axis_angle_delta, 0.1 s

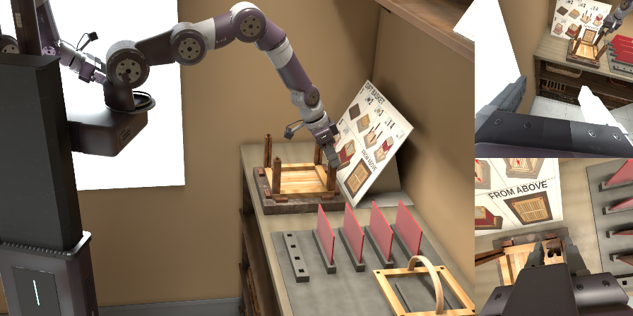R 306 -709 999, 15 -40 -90, -94 -34 0, 39. L 335 -29 1169, 37 -75 -54, -90 -44 -1, 94. Base. Camera -1215 -792 1762, 87 21 -45, 24 -97 0

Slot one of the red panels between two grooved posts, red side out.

right position: -1.1 1.1 2.8; rotation: 0.23 0.10 -0.97 3.1; gripper: 3.5
left position: 0.0 0.0 0.0; rotation: -0.74 -0.67 -0.08 0.1
base: 0.0 0.0 0.0
